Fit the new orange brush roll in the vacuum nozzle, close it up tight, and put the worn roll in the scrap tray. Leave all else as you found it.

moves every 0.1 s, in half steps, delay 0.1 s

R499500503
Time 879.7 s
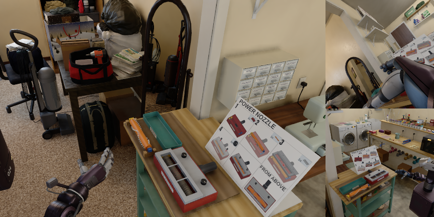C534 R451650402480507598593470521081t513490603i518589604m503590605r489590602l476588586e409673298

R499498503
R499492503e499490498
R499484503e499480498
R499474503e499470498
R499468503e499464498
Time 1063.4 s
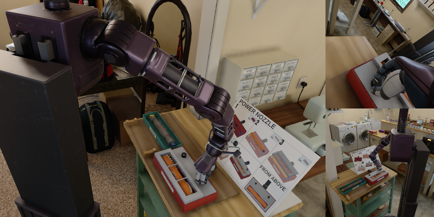C534 R550695417500600499422500438018t512523604i520553605m505554605r492534549l482533544e541598407

R498500501502622499500t503515496i499491498m500494498l500501500
R498498501502622499500t504522492i498487496m499490496r500501500
R498498501502620499500t504525490i498485495m499488495
R498500501500622500500t503524491r500501499l500501499
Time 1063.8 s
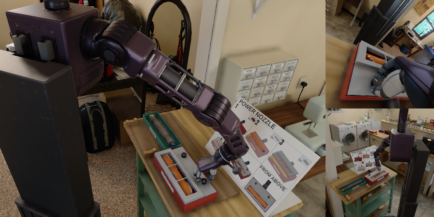C534 R550695418500600500401500516017t513524604i520553605m505554605r492535548l482534544e539599400

R498500501500622500500t503521492i497487495m500490496r500501499
R498498501500622500500t502519494i497488496m500491497
R498498501502620499500t502516495i497490497m500494498
R499500503502622499500t502514496i498491497m500495498
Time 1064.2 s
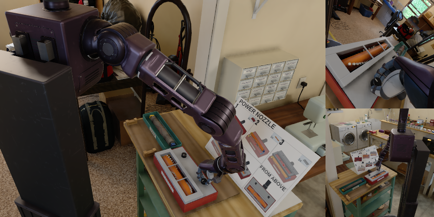C534 R550695418500600500445500584016t514524604i520553606m505553605r492536547l482535543e538594386

R499500503502620499500t501511497i499492498m500496499
R497500503500616500500t500509498i499493498m501497499
R497502503500610500500
R497500503500610500500t500509498m500498499
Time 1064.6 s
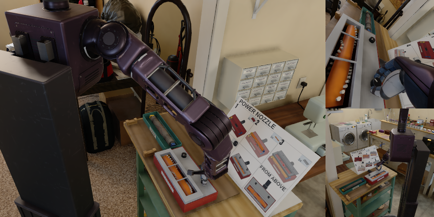C534 R550695418500600500523500597018t513523605i520553606m505553605r492536547l482535543e531592371

R499498503500614500500t501509498i499495499e304622450
R500498500499620498500t502509498l500500501e281642507
R500500500499622498500t502510497i499494498
R498502501499614498500t501508498r500500501e351606597
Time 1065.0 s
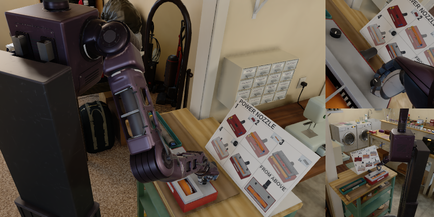C534 R550695417499600500585501553018t514523605i521554606m505554605r492536547l482535543e498612361

R496502501499598498500i498493498e417566589
R499500503497564499500t500509498i498491497m500496499
R499500503497530499500t500514496i497488496m500494498e489514528
Rt500516495m500494498r500500499
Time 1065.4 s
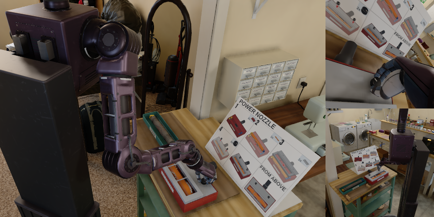C534 R550695417499600500600501498018t514523605i520554606m505553605r492536548l481535544e478627376

R498500501499500498500l500500499
Rt500515495
R499500503499498498500t500510497i499492498m500497499
R499500503499494498500t500502500i500498500m500499500l500500501e511494489
R499500503499484498500t500498500i500502500m500502500r500500501e520486475
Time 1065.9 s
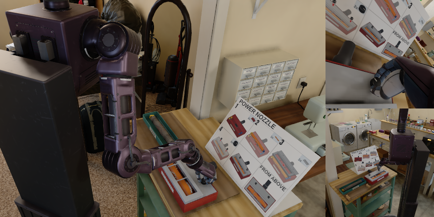C534 R550695417499600500600501497017t514524604i520554606m505553605r492536547l481535543e478628377

R499500503500464500500t500496500i499504500m500504500
R500500504500440500500t499494500i499507500m500507500
R499498509502410499500t498495500i500506499r500500501l501498502
R499498509502388499500t498498500i500503499m500504500r500497503l500500503
